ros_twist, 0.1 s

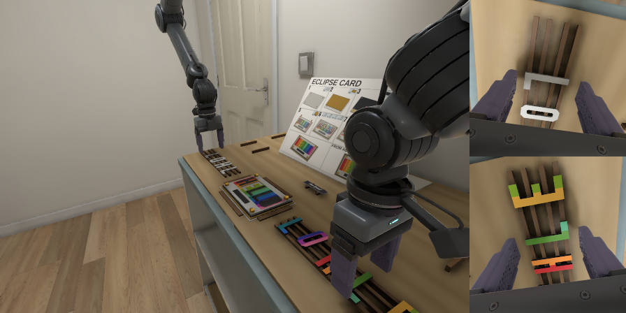R -51 -342 53, 0 0 -100, -99 17 0, 74. L 64 302 52, 0 0 -100, 99 -17 0, 74. Base. Camera -324 -443 348, 51 77 -38, 81 -58 -8

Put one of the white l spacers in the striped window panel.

right_twist: {linear: {x: 0.000, y: 0.000, z: 0.000}, angular: {x: 0.00, y: 0.00, z: 0.00}}
right_gripper: {position: 0.074}
left_twist: {linear: {x: -0.003, y: -0.001, z: -0.053}, angular: {x: 0.00, y: 0.00, z: 0.00}}
left_gripper: {position: 0.066}
cmd_vel: {linear: {x: 0.000, y: 0.000}, angular: {z: 0.00}}
